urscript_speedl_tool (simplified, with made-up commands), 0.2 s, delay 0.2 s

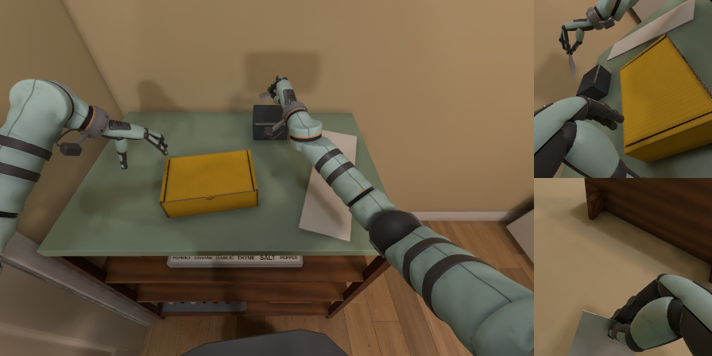R 18 349 631, -39 43 81, 0 -88 47, 0, tips 12 36 103, 18 41 105, 3 45 104. L -294 407 411, 1 100 0, -84 1 -54, 81, tips 13 9 104, 18 -87 105, 3 -88 105. Base. Camera 542, 1 76 65, 100 -1 0

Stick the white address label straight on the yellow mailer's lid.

right: speedl(in_tool([0.160, -0.098, -0.121, -0.03, 0.11, 0.16]), a=5)
right: rq_move(255)
right: set_thumb([0.000, 0.000, 0.000])
right: set_index([0.000, 0.000, 0.000])
right: set_middle([0.000, 0.000, 0.000])
left: speedl(in_tool([-0.021, -0.100, 0.023, 0.00, 0.02, 0.27]), a=5)
left: rq_move(111)
left: set_thumb([-0.004, -0.037, 0.000])
left: set_index([-0.003, 0.045, -0.002])
left: set_middle([0.000, 0.042, 0.000])
set_base([0.000, 0.000, 0.00])
